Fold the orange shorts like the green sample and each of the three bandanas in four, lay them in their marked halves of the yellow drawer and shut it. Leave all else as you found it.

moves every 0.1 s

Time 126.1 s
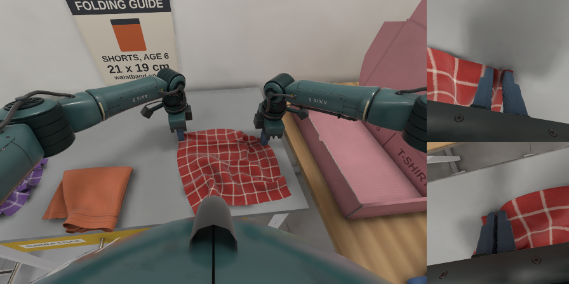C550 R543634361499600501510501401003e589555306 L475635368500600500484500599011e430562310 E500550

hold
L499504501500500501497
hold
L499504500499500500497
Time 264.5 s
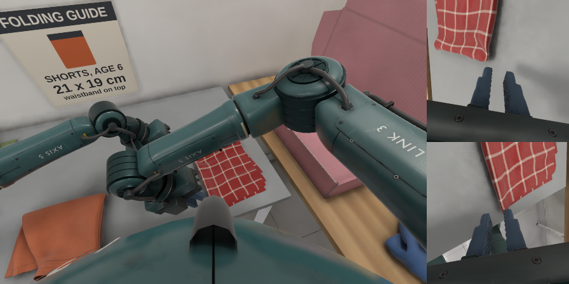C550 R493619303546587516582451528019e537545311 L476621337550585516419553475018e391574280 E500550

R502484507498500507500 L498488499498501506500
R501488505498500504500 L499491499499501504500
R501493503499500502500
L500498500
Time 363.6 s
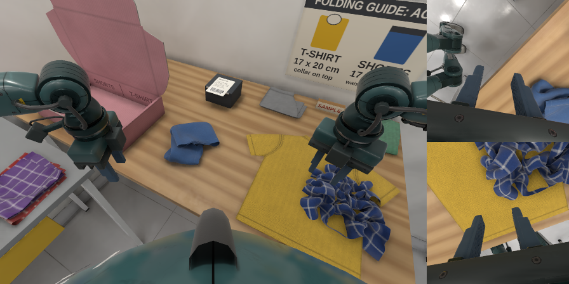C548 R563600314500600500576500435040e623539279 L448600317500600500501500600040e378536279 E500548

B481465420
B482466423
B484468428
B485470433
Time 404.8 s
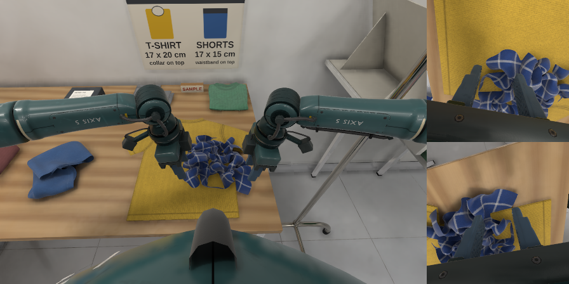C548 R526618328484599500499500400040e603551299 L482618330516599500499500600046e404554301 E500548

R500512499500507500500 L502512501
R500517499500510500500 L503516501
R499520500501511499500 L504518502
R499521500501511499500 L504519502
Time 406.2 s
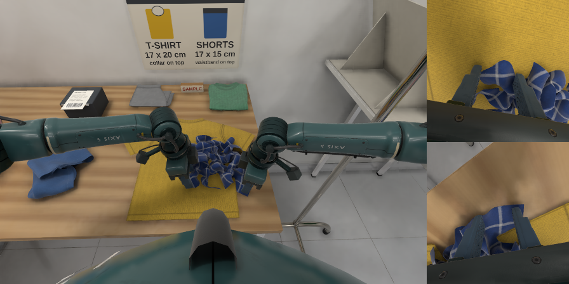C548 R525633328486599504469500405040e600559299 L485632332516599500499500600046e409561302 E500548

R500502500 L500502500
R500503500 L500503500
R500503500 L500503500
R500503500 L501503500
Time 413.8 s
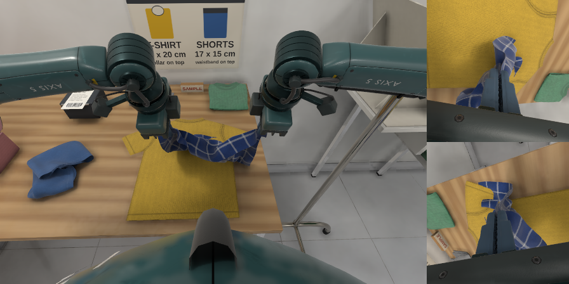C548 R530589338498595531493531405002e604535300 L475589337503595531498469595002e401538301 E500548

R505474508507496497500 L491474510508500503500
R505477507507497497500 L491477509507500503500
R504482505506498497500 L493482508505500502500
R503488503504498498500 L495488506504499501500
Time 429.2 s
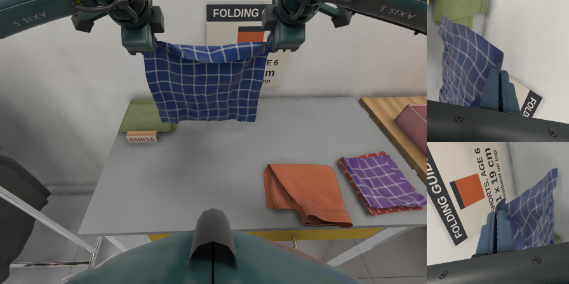C548 R535554378497572569502569428002e600525301 L467555376497572569497430572002e403528302 E500548

R499521495495500499500 L499522496494500500500
R500516484496500499500 L499516484495500499500
R500511473496500500500 L499512473496500499500
R499511468495500500500e510498493 L499510468496500500500
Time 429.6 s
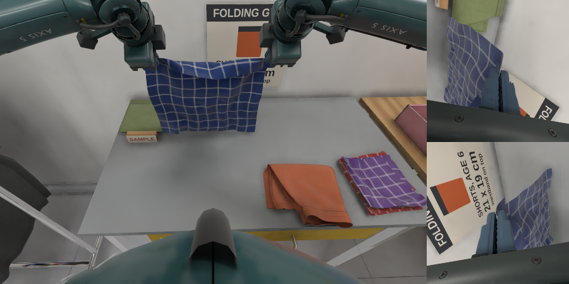C548 R535562373498576564503565424002e602528300 L467563370498577564497436577002e401531301 E500548

R499512469495500500500 L498512469496500500500
R498514473495500500500 L499514473495500500500
R499516476495500500500 L499517476495500500500
R499518477495500500500 L500518477495500500500e495501496
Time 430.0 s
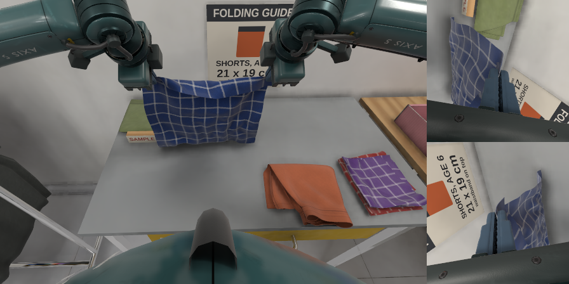C548 R535568361498581559503559420002e605528298 L466568358498581559497441580002e397533298 E500548

R499520477495500500500 L499519477495500500500e495503496
R499521478495500500500 L499519478495500500500e494507496
R499521479495500500500 L499521478495500500500e494508496
R499521479495500500500 L499521479495500500500
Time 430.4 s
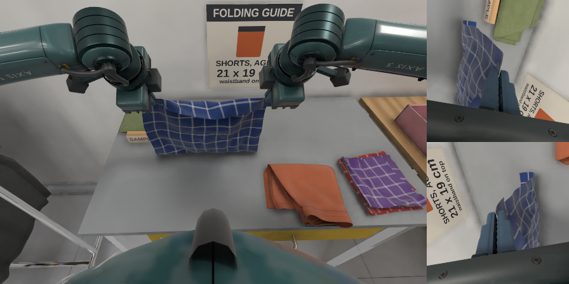C548 R534575352498584554503554416002e607531297 L466576350498584554497446584002e395535296 E500548

R499520478495500499500 L500521479495500500500
R499520479495500499500 L500521479495500500500
R499521479495500500500 L499521479495500500500
R500522479495500500500 L499521480495500500500
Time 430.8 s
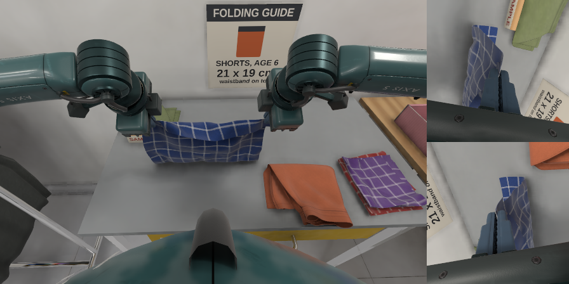C548 R534585342498588547503547412002e608534297 L466586339498588548497452588002e393538295 E500548

R499521480495500500500 L500521480495500499500
R499521480495500500500 L500521480494500499500
R499522480494500500500 L499522480494500500500
R500522480494500500500 L499522480495500500500
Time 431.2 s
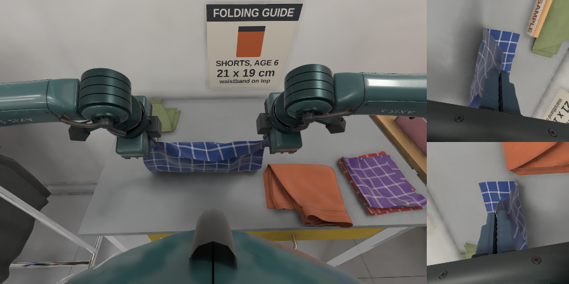C548 R534594333498591541503541409002e608539296 L465595331499591540497459591002e392542294 E500548

R499522480495500500500 L500522480495500500500
R499522480495500500500 L500521480494500500500
R499522480494500499500e499508501 L500521480494500500500
R500521481495500499500e498506501 L500522480495500500500
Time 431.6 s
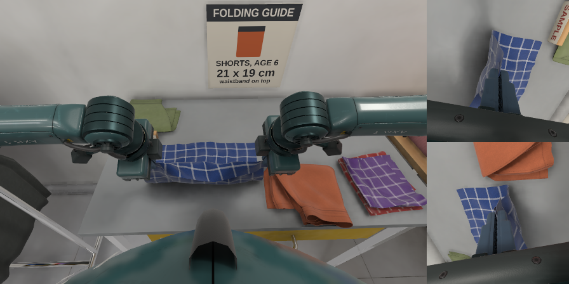C548 R533603325499594533503533406002e608543296 L465604322499594533497467594002e391547293 E500548

R500522480495500500500 L500522481495500500500
R500522480495500500500 L500522480494500500500
R500522480494500500500 L500522480494500499500
R499521480494499500500 L500522481495500499500
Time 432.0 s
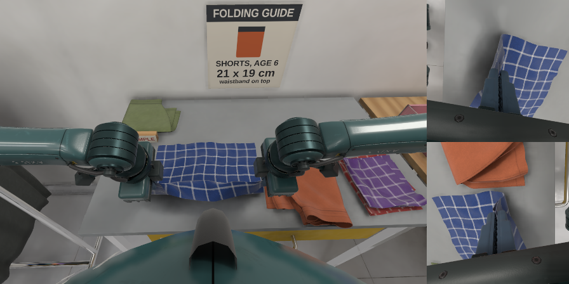C548 R533613316499597526503526404002e608547296 L465613314499597526497474597002e391552291 E500548

R500522480494500500500 L500522480495500500500
R501522480495500500500 L500521480495500500500e501507499
R500522481495500500500 L500522480494500500500e500509498
R500522481495500500500 L500521481494500500500e501510498
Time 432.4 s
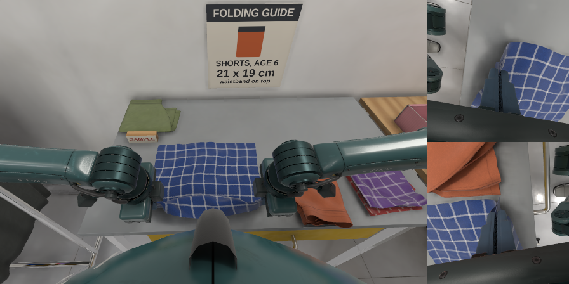C548 R533622308499598518504518402002e607553295 L465622305499598518497482598002e391556290 E500548

R500521482495500500500 L500521482495500500500
R501519483495500500500 L500519484496500500500
R501515487496500500500 L500514487496500499500
R500510491497500500500 L500510491
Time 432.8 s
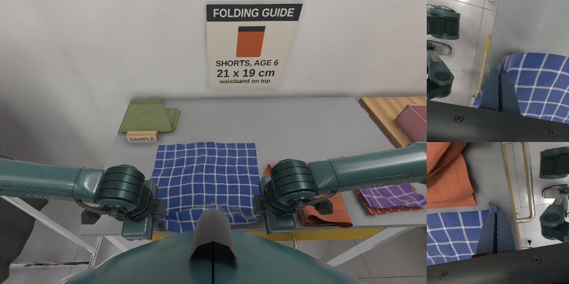C548 R533630301499599512503512401002e607557294 L465630298500599512497488599002e391560289 E500548

R500505495 L500506495
L501502498499500500500
R500500500
L500499501
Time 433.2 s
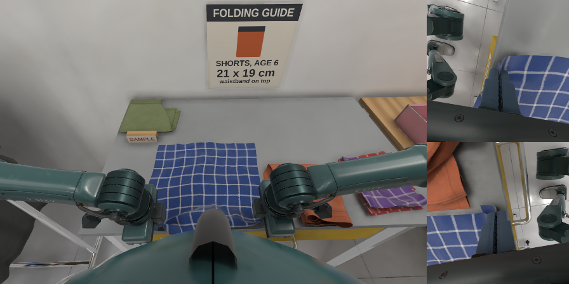C548 R533631299499599510503510401002e607558294 L465632297500599510496490599002e391561289 E500548

hold
R500500500500500499518 L500500500500500500518
L500500500
R500500500500500500500
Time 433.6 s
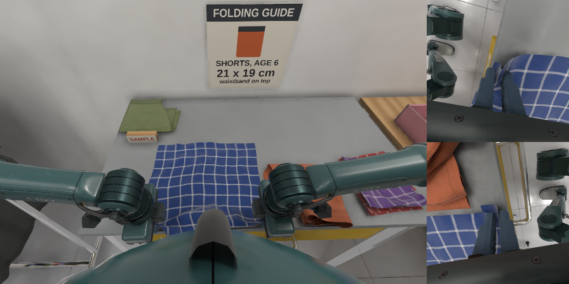C548 R533631299500599510503510401012e607558295 L465632297500599510496490599016e391561289 E500548

hold
hold
hold
hold
R500491499 L500491499
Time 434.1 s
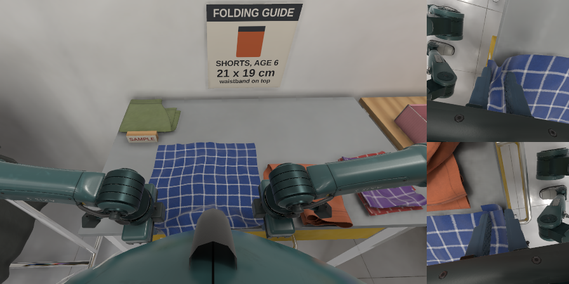C548 R533631299500599510503510401020e607558294 L465631297500599510496490599020e391561289 E500548

R500481498 L499482498
R500477497 L499477497
R499479497e501487503 L499479497
R500487498 L500487498
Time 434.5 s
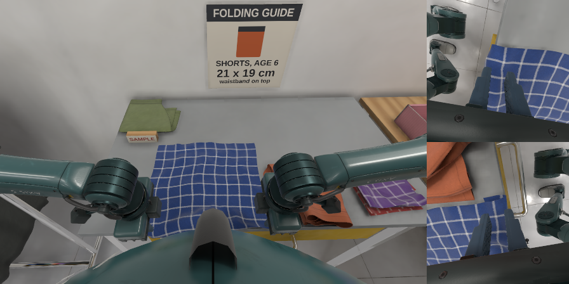C548 R533622298500599511503511401020e608554295 L465622296500599510497490599020e390557289 E500548

R500495499
hold
hold
hold
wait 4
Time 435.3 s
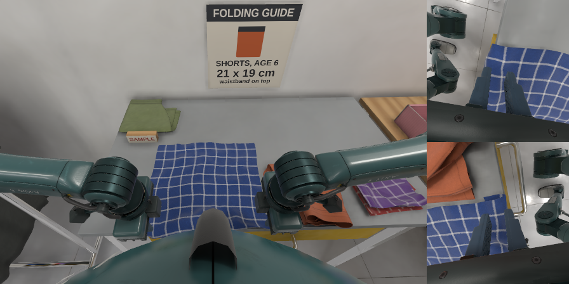C548 R534621298500599510504510401020e608553295 L465622296500599510496490599020e390557289 E500548

R499498506500500500536 L500497505500500500536
R499495512499500500500 L499494511499500500500
R499492519498500500500 L497492518498500500500
R498492524497500500500 L495492524498500500500
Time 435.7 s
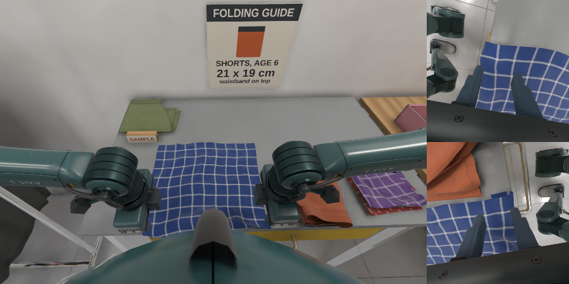C548 R533620303500600509504509400041e607551296 L464620300500600509496491600044e390555289 E500548

R498494528497500500500 L495494528498500500500
R498496530497500500500 L495497530497500500500
R498500530497500500500 L495500531497500500500
R498504529497499500500 L494504530497499500500
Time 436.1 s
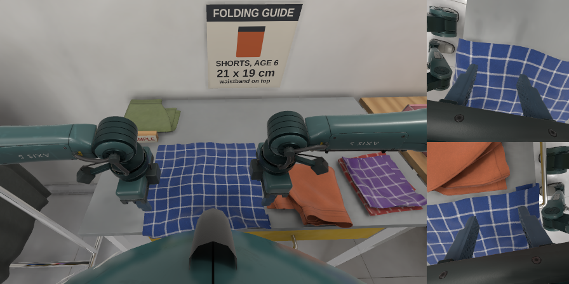C548 R532618315500600504504504400056e605550298 L462619313500600505496495600056e390552291 E500548

R498509527498499500500 L494508528497499500500e504498505
R498511524498499500500 L495511525498499500500
R498511518 L496510520499499500500
R499508512499500500500 L497509513499500500500
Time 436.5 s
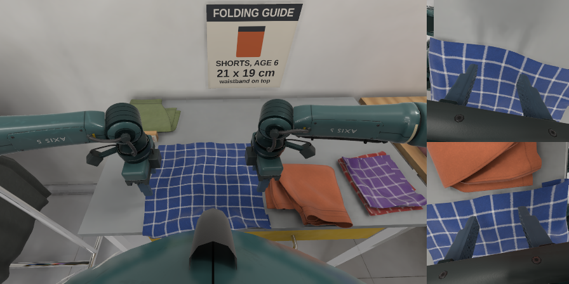C548 R531622325500600501505501400056e601551301 L460623323499600501495499600056e392553293 E500548

R500505506 L499505507
L500502502500500500500
hold
hold
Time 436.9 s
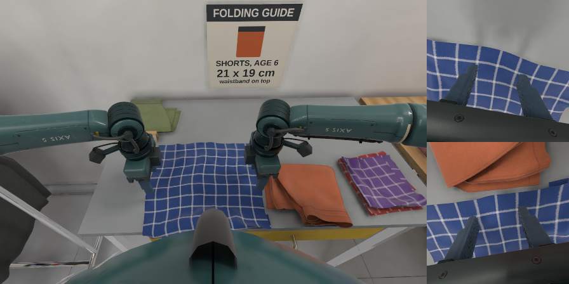C548 R531624327500600500505500400056e600552301 L460624325500600501495499600056e393553293 E500548

R500503500 L500503500
R500507501 L500507500
R499512501 L501512500
R499515500500501500500 L501515501500501499500
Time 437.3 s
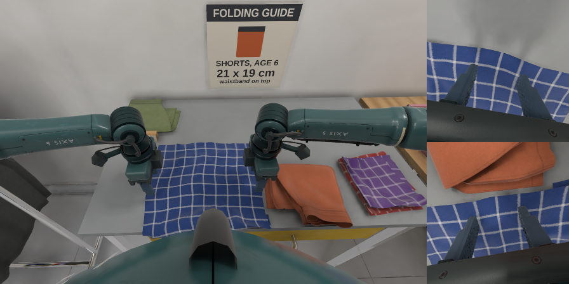C548 R531627327500600500505500400056e599553301 L460628325500600500495500600056e394554293 E500548

R500516500500502500500 L501516501
R500516500 L501516501
R499513501500501500500 L502513501
R499509500 L501509501
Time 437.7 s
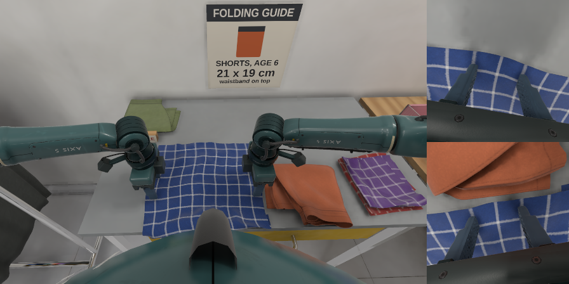C548 R531633327500600500503500400056e598557301 L460634325500600500496500600056e395557293 E500548

R500504500 L500504500
hold
L500500500
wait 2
R500501500 L500501500
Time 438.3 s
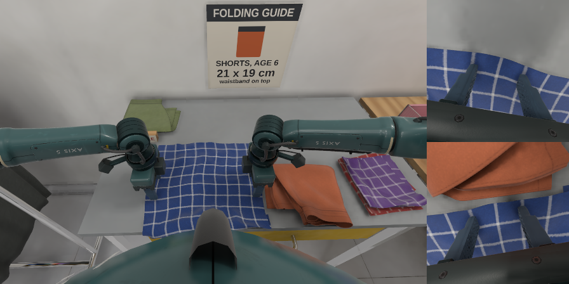C548 R531634327500600500503500400056e598557301 L460635325500600501496500600056e395558293 E500548

R500503500 L500502500
R500504500 L500503500
R500504500 L500504500
L500504500
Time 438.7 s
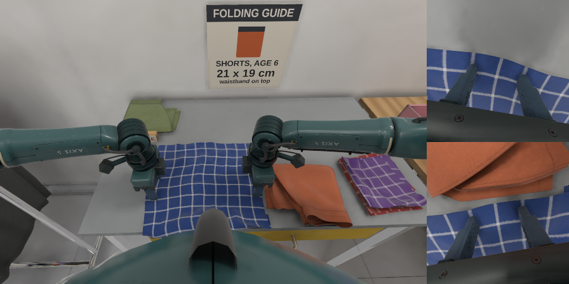C548 R531634327500600500503500400056e598557301 L460635326500600501496499600056e395558294 E500548

hold
hold
R500503500 L500504500500500500500
hold
hold
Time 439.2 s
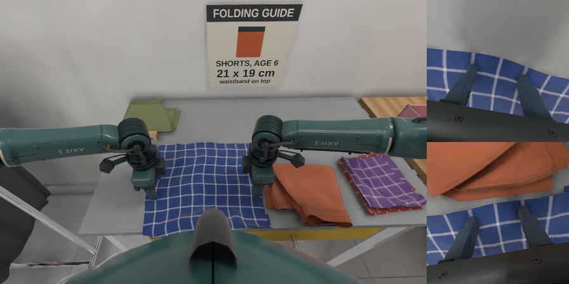C548 R531634327500600500503500400056e598557301 L460635326500600500496500600056e395558294 E500548

hold
R500503500501500500497 L500503500500500500497
hold
R500503500500501500497 L500503500501500500497
hold
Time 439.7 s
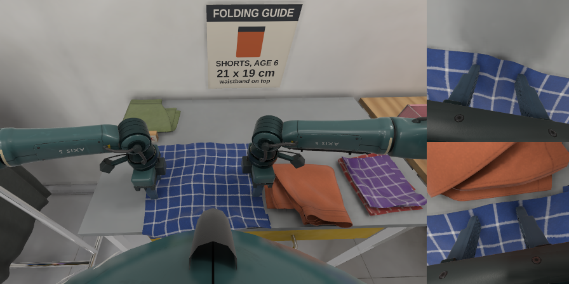C548 R531634327500600500502500400051e598557301 L461635326500600500496500600051e396558294 E500548

R500503501501500500497 L500503500500500500497
hold
R500504500500500500497 L499503501500500499497
hold
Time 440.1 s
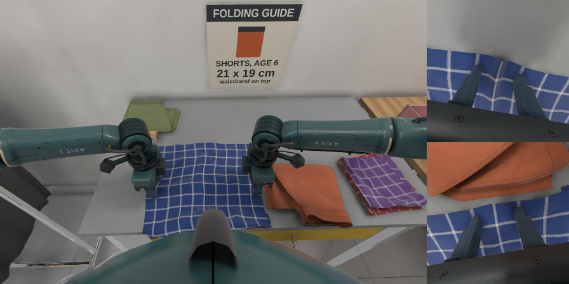C548 R531634327500600500502500400045e598557301 L461635326500600500496500600045e395558294 E500548

R500503500501500500497 L499503500501500500497
hold
R501503501500500500497 L499504500500500500497
hold
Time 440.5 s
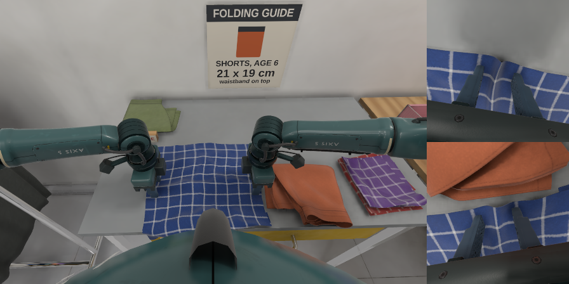C548 R531634327500600500502500400040e598557301 L461635326500600500497500600039e395558294 E500548

R501503501500500500497 L499503501500500500497
hold
R500504500501500500497 L499503501500500500497
hold
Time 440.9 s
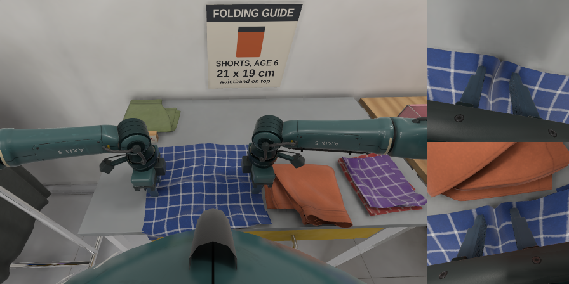C548 R531634327500600500503500400034e598558301 L461635326501600500497501600034e395558294 E500548

R500503500500500500497 L499504501501500500497
hold
R500504501500500500497 L499503501500500500497
hold
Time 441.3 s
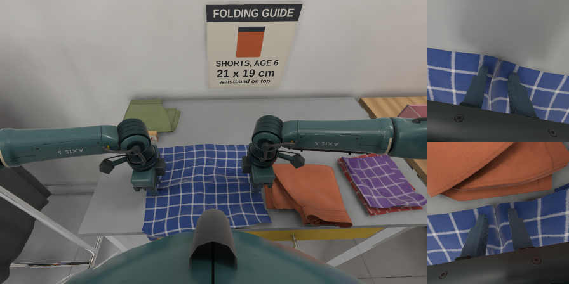C548 R530634327500600500503500400029e598558301 L461635325501600500497500600029e395558294 E500548

R501503500500501500497 L499503501500500500497
hold
R501504500501500500497 L499503501501500500497
hold
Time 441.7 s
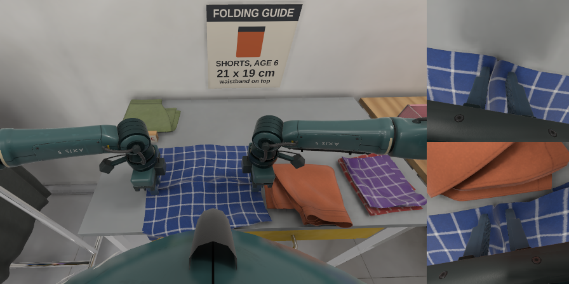C548 R531634327500600500502500400023e598558301 L461635325501600500497500600024e395558294 E500548

R500504500500500500497 L499504501500500500497
hold
R500503501500500500497 L499503501500500500497
hold
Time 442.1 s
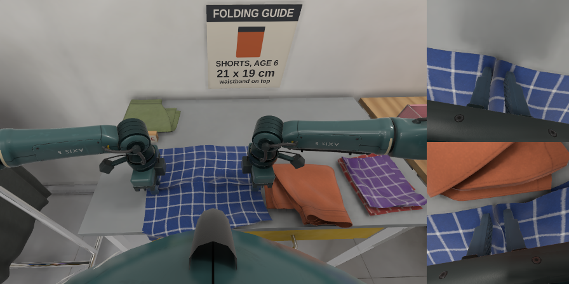C548 R530634327499600500502500400018e598558301 L461635325501600500497500600019e395558294 E500548

R501504501500500500497 L500503501500500500497
hold
R501503501500500500497 L499503501500500500497
hold
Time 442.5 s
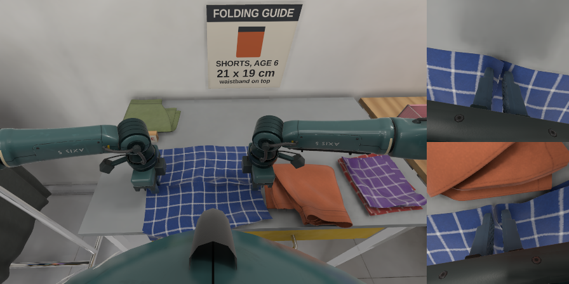C548 R531634327499600500502500400012e598558301 L461635325501600500496500600014e395558294 E500548

R501504500500500499497 L499504501501500500497
hold
R500503500500500500497 L499503501
L499503502500500500497
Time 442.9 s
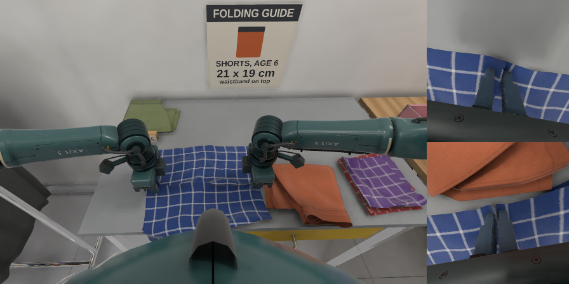C548 R531634327500600500502500400004e598558301 L461635325501600500497500600012e395558294 E500548

R500504500500500500500
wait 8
R500503500
hold
hold
R500503500500500500497 L499503502501500500497
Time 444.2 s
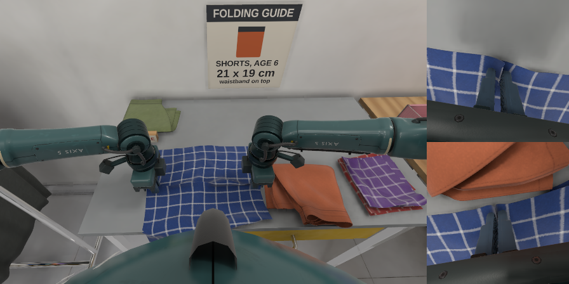C548 R531634327500600500502500400004e598558301 L461635325501600500497500600009e395558294 E500548

L499503502501500500504
L499503503500500500504
L499503504501500500504
hold
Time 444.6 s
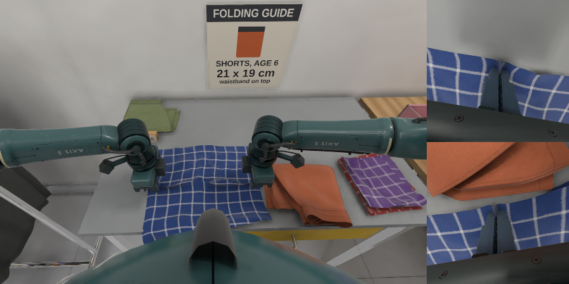C548 R531634328500600501502501400002e598558301 L461635325501600500497500600002e395559294 E500548

R500503499500500500504 L499503503501500500504
hold
hold
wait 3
R501498500 L499497503
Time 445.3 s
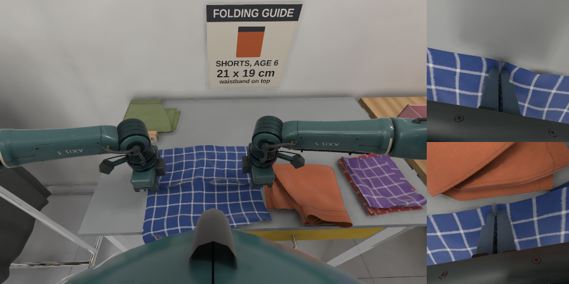C548 R531634327500600501502501400002e598558301 L461635325501600499496501600002e395559294 E500548

R501491500 L499491503
R500481501 L499481503502500500500
R499474501501500500500 L499473503503500501500
R499471502 L500469504503500501500
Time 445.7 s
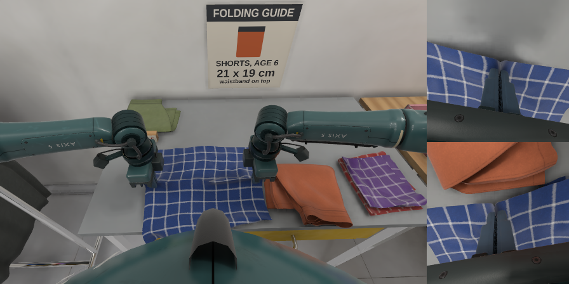C548 R531626328500600502502502400002e599554301 L460627325500600501496499600002e394556293 E500548

R500469502501499500500 L500467506503500500500
R500468503501499500500 L499465509504500500500
R500469504502500500500 L500462512506500500500
R501467507503500500500 L501463509505500501500
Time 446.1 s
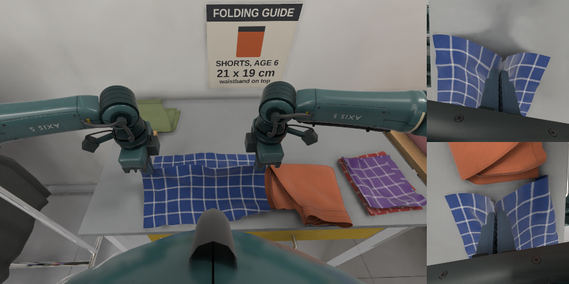C548 R531612329500600504503504400002e601548301 L460613327500600506496494600002e392550293 E500548

R501464508504500500500 L501464508505500501500
R501463512505500500500 L501463511505500500500
R502465515505500500500 L502464514504500500500
R502469517505500500500 L502469517504500500500
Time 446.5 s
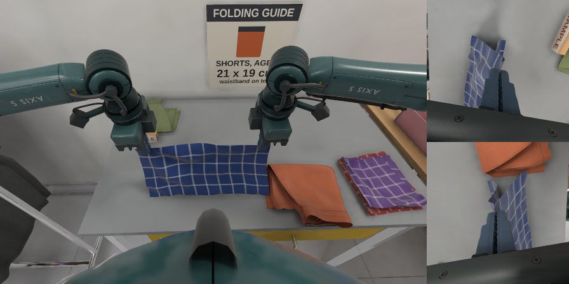C548 R532597334500599511503511401002e602541301 L461597332500599512496488599002e392544294 E500548

R503475518505500500500 L503475518505500500500e506485506
R503485520505500500500e498489501 L502484519506500501500
R503493521505500500500 L502492521506500501500
R502497523506500500500 L502498523505500500500
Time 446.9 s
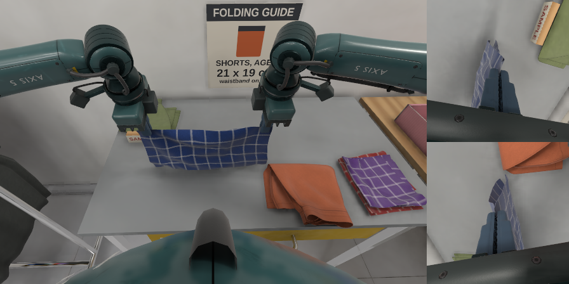C548 R533591342500598517503517402002e601536301 L462591340499598519496481598002e394539296 E500548

R502500525506500500500 L502500525505500500500
R503501528506500500500 L503500528506500500500
R503501531506500500500 L502500531506500500500
R503500533506500500500 L502500533506500500500
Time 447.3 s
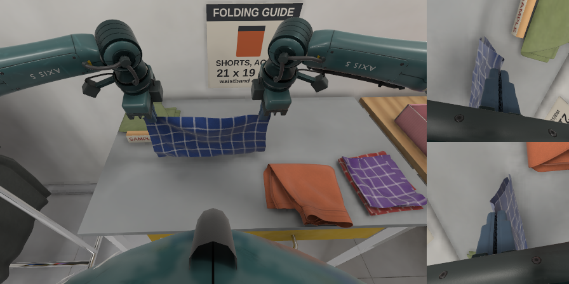C548 R534591355500596527503527404002e599537303 L463591353499596527496473596002e398539299 E500548

R503500535506500501500 L502500534506500500500
R503500534506500501500 L503499535506500500500
R503500532505500500500 L503499533505500500500
R502499527504500500500 L502500526504500500500
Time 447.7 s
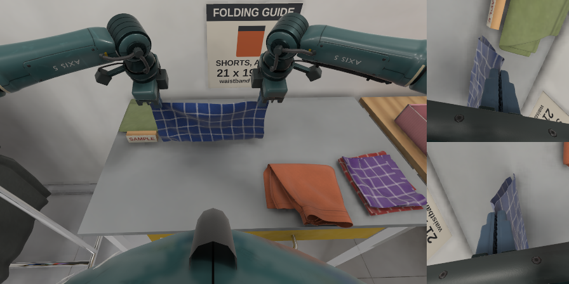C548 R535591369499594533503533406002e596538305 L464591367499594534496466594002e404540303 E500548

R501499519503500500500 L501500518503500500500
R501500510 L500500510
hold
R500500500
